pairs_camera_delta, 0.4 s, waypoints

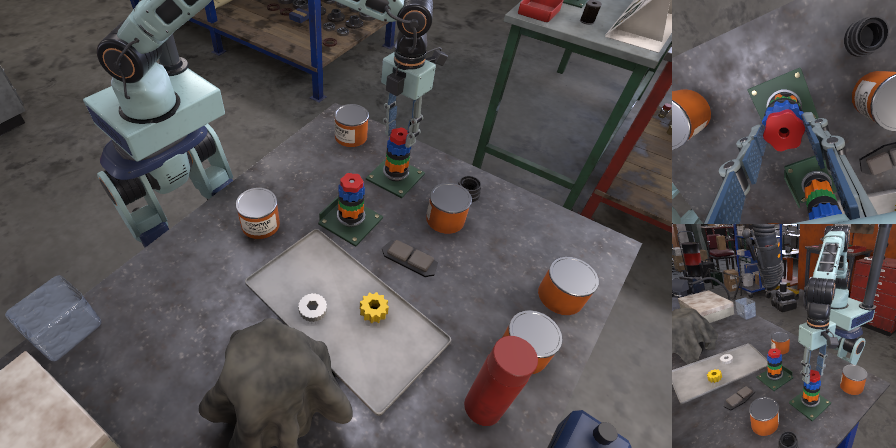R 151 -215 1112, 1 65 76, 71 53 -46, 48. Base. Camera 851, -1 -65 -76

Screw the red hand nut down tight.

position x=+0 y=-2 z=+1 rotation rx=-0.1 ry=+1.3 rz=+0.8 grip=+15 | base forward=+0 left=+0 turn_left=+0.0
